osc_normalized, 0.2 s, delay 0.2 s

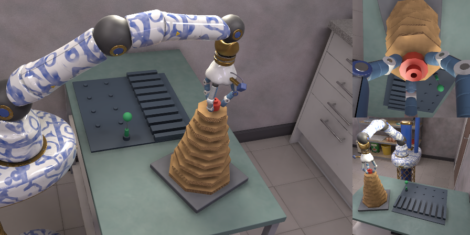R 637 -90 326, 1 0 -100, -94 34 -1, 39, tips 0 -24 147, 26 15 147, -25 14 147. Base. Camera 42 -947 1091, 37 68 -63, 91 -39 11

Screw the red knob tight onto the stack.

[-0.003, -0.009, -0.001, 0.014, -0.003, -0.612, 0.70, 0.000, 0.034, -0.011, -0.036, -0.018, -0.016, 0.034, -0.025, -0.015, 0.000, 0.000, 0.000]
